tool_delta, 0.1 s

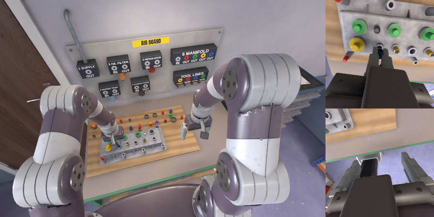R 141 601 362, 0 100 0, 97 0 23, 94. L -239 740 392, -1 100 6, 99 0 17, 10. Base. Camera 852, 0 76 65, 100 0 0

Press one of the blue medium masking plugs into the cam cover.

R500500500 L499500506500500500490 B500500500
